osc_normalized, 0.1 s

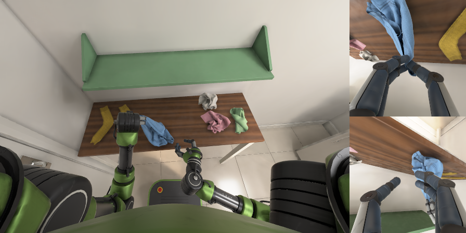R 347 -42 922, 72 36 -59, -56 80 -20, 29, tips 0 -24 145, 12 23 147, -12 23 147. L 460 184 991, 49 -25 -83, 24 96 -15, 0, tips 0 6 146, 12 -4 146, -12 -6 147. Base. Camera 100 0 1611, 52 0 -85, 0 -100 0

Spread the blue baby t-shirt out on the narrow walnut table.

[0.000, 0.000, 0.000, 0.000, 0.000, 0.000, 0.54, 0.000, 0.000, 0.000, 0.000, 0.000, 0.000, 0.000, 0.000, 0.000, -0.010, 0.005, 0.009, 0.010, -0.010, -0.004, 1.00, 0.000, 0.000, 0.000, 0.000, 0.000, 0.000, 0.000, 0.000, 0.000, 0.000, 0.000, 0.000]
